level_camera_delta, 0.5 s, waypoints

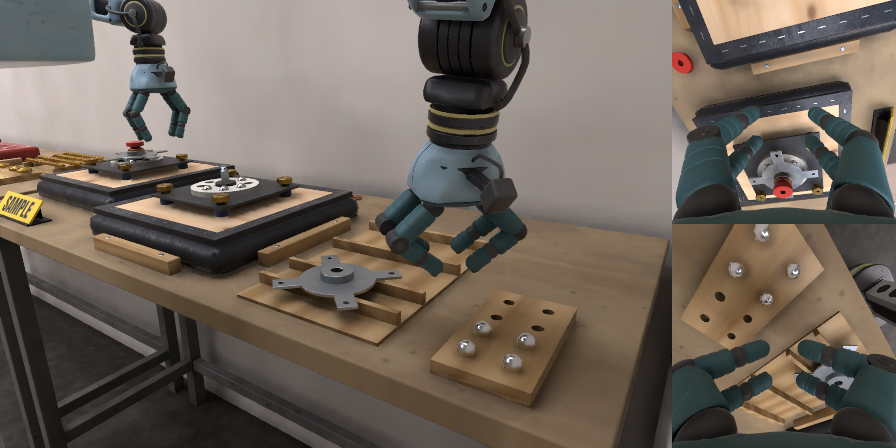R 104 191 450, -3 99 15, -98 0 -18, 23, tips 19 -20 109, 19 20 109, -19 20 109, -19 -20 109. L -365 104 1003, 0 100 0, -75 0 -66, 49, tips 18 33 131, 19 -33 131, -19 -33 131, -19 33 131. Base. Camera 255, -1 30 95, 100 3 0

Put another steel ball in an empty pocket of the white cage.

R524541477499494499501t500500500i500501500m500500500r500501499 L501500500500500500501t500500500i500500500m500500501r500500500
